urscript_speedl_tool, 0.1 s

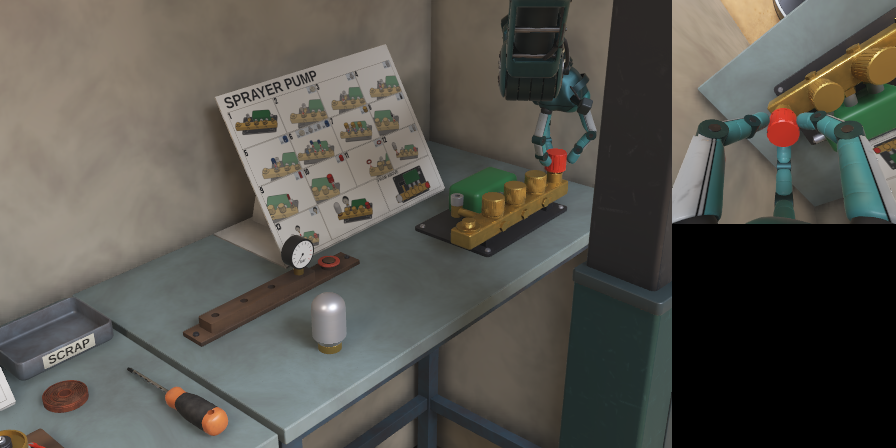R 379 606 1518, -1 100 0, -96 -1 30, 37, tips 0 -28 152, 23 13 152, -22 13 151. Base. Camera 707, -1 44 90, 100 3 0

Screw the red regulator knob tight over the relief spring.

speedl(in_tool([0.006, 0.008, -0.005, 0.00, -0.01, -2.22]), a=5)
rq_move(190)
set_thumb([0.000, 0.000, 0.000])
set_index([0.000, 0.000, 0.000])
set_middle([0.000, 0.000, 0.000])
set_base([0.000, 0.000, 0.00])
